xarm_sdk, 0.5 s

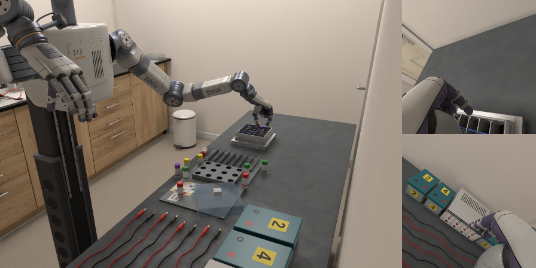R 444 -375 423, 0 0 -100, 100 0 0, 96, tips 15 -12 123, 21 106 124, 4 106 125, -13 107 122, -28 104 102. L 605 513 113, 1 1 -100, -79 -61 -2, 16, tips 15 -25 124, 15 -69 126, 7 -43 69, -10 -41 61, -22 -40 55. Base. Camera 985 -832 632, -42 82 -38, 89 45 -1
right.set_servo_cartesian([443.5, -375.4, 422.6, 180.0, 0.0, 90.0])
right.set_gripper_position(850)
right.move_thumb(15.0, -12.0, 123.1)
right.move_index(21.1, 105.6, 124.2)
right.move_middle(4.0, 106.3, 125.3)
right.move_ring(-12.5, 106.7, 121.6)
right.move_little(-28.1, 104.4, 102.2)
left.set_servo_cartesian([605.4, 512.7, 113.2, -179.1, 0.2, -52.4])
left.set_gripper_position(146)
left.move_thumb(15.1, -24.7, 124.0)
left.move_index(15.3, -69.1, 125.6)
left.move_middle(6.9, -43.2, 69.3)
left.move_ring(-10.3, -40.8, 61.4)
left.move_little(-21.7, -39.6, 55.4)
base.move(0.0, 0.0, 0.0)

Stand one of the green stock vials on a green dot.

right.set_servo_cartesian([443.9, -375.4, 422.4, 180.0, 0.0, 90.0])
left.set_servo_cartesian([650.6, 385.9, 114.6, -179.8, 0.0, -56.6])
left.set_gripper_position(152)
left.move_thumb(15.2, -24.6, 123.9)
left.move_index(15.3, -69.2, 125.5)
left.move_middle(5.9, -43.6, 73.3)
left.move_ring(-10.3, -40.7, 66.1)
left.move_little(-21.6, -39.3, 59.3)
